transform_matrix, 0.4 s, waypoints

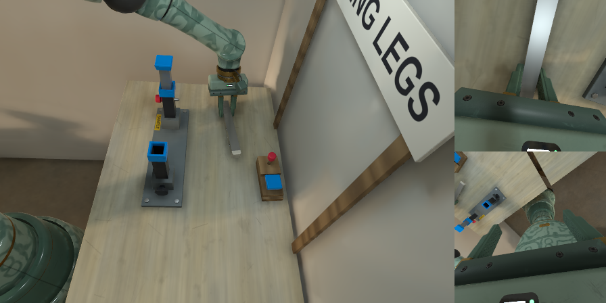R 347 37 546, 0 0 -100, 0 -100 0, 110. L 372 608 16, 13 -21 -97, -85 -52 0, 25. Base. Camera 540 40 654, -14 55 -82, 93 37 9
right matrix: 1.000 0.001 -0.002 0.347 0.001 -1.000 0.000 0.037 -0.002 0.000 -1.000 0.546; gripper: 0.110
left matrix: 0.503 -0.855 0.128 0.372 -0.827 -0.519 -0.215 0.608 0.250 0.002 -0.968 0.016; gripper: 0.025
base: 0.000 0.000 0.000

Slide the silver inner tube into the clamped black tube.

right matrix: 1.000 0.001 -0.001 0.347 0.001 -1.000 0.000 0.037 -0.001 0.000 -1.000 0.546
left matrix: 0.502 -0.856 0.126 0.374 -0.828 -0.517 -0.216 0.606 0.250 0.003 -0.968 0.031; gripper: 0.023
